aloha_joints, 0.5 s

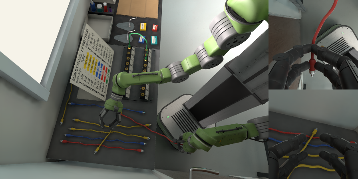R joints 21 1 32 69 73 -82 28, 658 -223 909, 70 50 -52, 70 -61 36, 23, tips 19 -19 146, 18 19 147, -18 19 147, -18 -19 146. L joints -23 -45 76 75 47 -129 120, 366 75 847, 3 -2 -100, -63 -78 0, 0, tips 18 1 145, 18 -7 147, -18 -12 146, -18 9 145. Torso joints 713. Base. Camera 647 -28 1776, -24 -31 -92, -83 55 3
[-0.400, -0.793, 1.320, 1.306, 0.818, -2.254, 2.101, 0.00, 0.018, 0.001, 0.145, 0.018, -0.007, 0.147, -0.018, -0.012, 0.146, -0.018, 0.009, 0.145, 0.358, 0.010, 0.565, 1.212, 1.274, -1.429, 0.497, 0.18, 0.019, -0.019, 0.146, 0.018, 0.019, 0.147, -0.018, 0.019, 0.147, -0.018, -0.019, 0.146, 0.713, 0.000, 0.000, 0.000]

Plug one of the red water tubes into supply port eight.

[-0.400, -0.793, 1.320, 1.307, 0.819, -2.254, 2.101, 0.00, 0.019, -0.031, 0.121, 0.018, 0.040, 0.106, -0.018, 0.033, 0.111, -0.018, -0.035, 0.111, 0.352, 0.129, 0.613, 1.089, 1.270, -1.835, 0.507, 0.18, 0.019, -0.020, 0.146, 0.018, 0.020, 0.147, -0.018, 0.019, 0.147, -0.018, -0.019, 0.146, 0.713, 0.000, 0.000, 0.000]
